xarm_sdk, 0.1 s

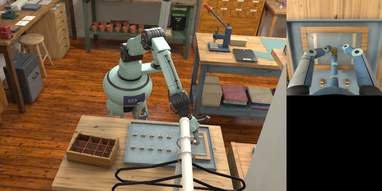R 620 118 39, 14 35 -93, 61 -77 -19, 17, tips 0 -16 147, 15 9 147, -14 8 145. Base. Camera 1487 -476 988, -77 29 -56, 33 94 3
arm.set_servo_cartesian([619.9, 118.0, 39.0, -168.3, -18.7, 34.8])
arm.set_gripper_position(104)
arm.move_thumb(0.0, -15.9, 146.7)
arm.move_index(15.1, 9.1, 146.9)
arm.move_middle(-14.2, 8.4, 145.4)
base.move(0.0, 0.0, 0.0)

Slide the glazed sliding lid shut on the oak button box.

arm.set_servo_cartesian([619.9, 118.0, 37.0, -168.3, -18.7, 34.8])
arm.set_gripper_position(0)
arm.move_thumb(0.0, -2.9, 139.7)
arm.move_index(-4.9, -2.9, 134.9)
arm.move_middle(3.8, -2.6, 135.4)
base.move(0.0, 0.1, 0.0)
